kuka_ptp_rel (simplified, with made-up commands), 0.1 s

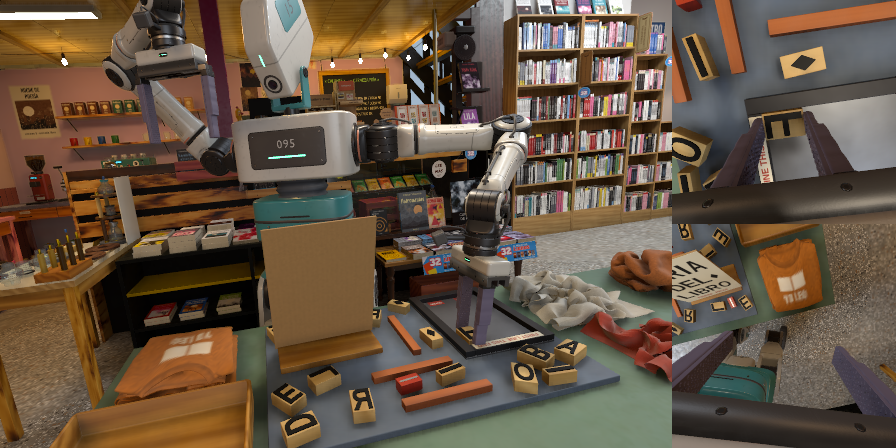R joints 155 34 -114 99 -37 100 -122, 338 -156 483, 0 0 -100, 0 -100 0, 128. L joints 80 90 -108 115 83 -60 -42, 327 414 43, 4 -11 -99, -92 -39 0, 50. Torso joints 394. Base. Camera 1018 297 423, -96 -20 -20, -19 98 -8

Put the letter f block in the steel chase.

R: PTP_REL {A1 0.05, A2 0.03, A3 0.02, A4 0.06, A5 0.02, A6 0.01, A7 0.04}
L: PTP_REL {A1 0.01, A2 0.06, A3 0.00, A4 0.07, A5 -0.03, A6 0.00, A7 0.01}
L: GRIP(64.8)
